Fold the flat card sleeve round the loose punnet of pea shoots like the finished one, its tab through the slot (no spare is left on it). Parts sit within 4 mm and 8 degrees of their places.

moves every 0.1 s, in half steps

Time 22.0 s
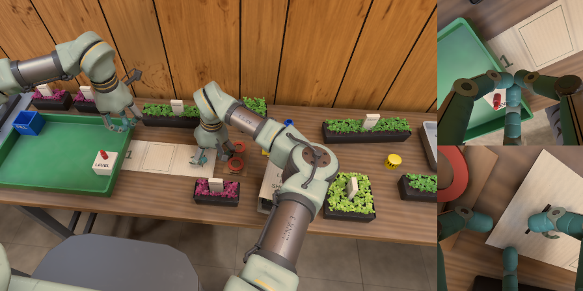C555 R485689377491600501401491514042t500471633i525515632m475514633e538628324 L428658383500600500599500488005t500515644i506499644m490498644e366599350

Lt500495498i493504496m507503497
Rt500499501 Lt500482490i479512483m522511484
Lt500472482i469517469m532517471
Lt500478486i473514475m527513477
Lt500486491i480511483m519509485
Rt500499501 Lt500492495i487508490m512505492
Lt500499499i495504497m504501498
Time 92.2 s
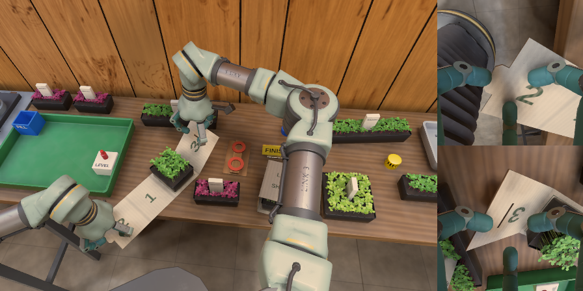C555 R477667381493600493434490425041t500471633i525514633m475515633e539609344 L422689318506600507468495595043t500529632i526485633m475485632e357633280

R511484509
R509490508
R506500505
R503502501 Li499501500
R496506495
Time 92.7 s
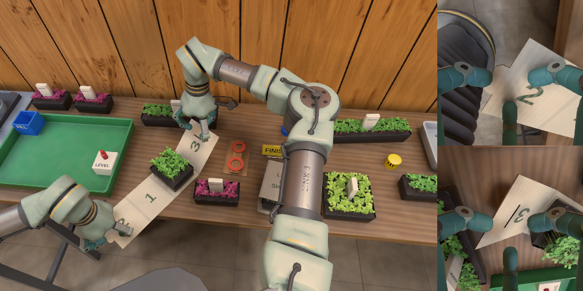C555 R479666383493599493434490425041t500471633i525514633m475515633e539608344 L422689318506600507468495595042t500529632i525485632m475485632e357633280

R495506491
R493506490
R493504490
R493504492 L502496499
R495502491 L503496501
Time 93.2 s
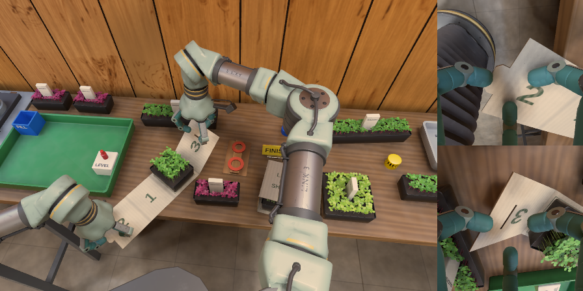C555 R478668382493600493434490425041t500471633i525514633m475515633e539609344 L422689318506600507468495595042t500529632i525486632m475485632e357633281

hold
hold
hold
R507490508495500504500
R516482518490500507500
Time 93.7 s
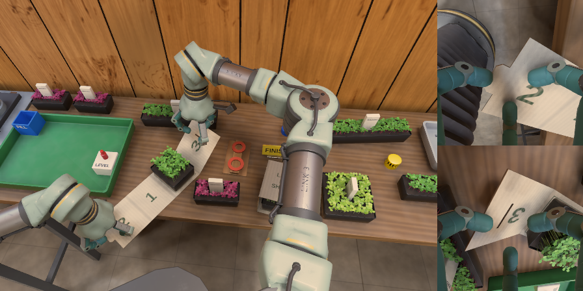C555 R478668382492599491434488425041t500471633i525514633m475515633e539609344 L422689319506600507468495595042t500529632i525486633m475485632e357633281

R520478523485500513500 Li499500500
R519482519484500515500
R512500511482500516500
R508518504484500515500
R498528494487500512500
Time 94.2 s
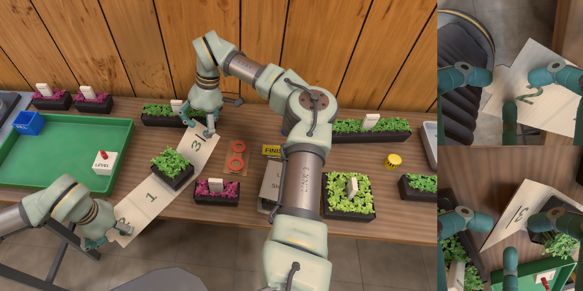C555 R480668385482596480437473428041t500471633i525514633m475515633e539610344 L422689319506600507468495595042t500529632i525485633m475485632e357633281

R492528488492500509500
R486522483495500504500
R483514480 Li500501500
R483500478500500500500
R483484478502500499500
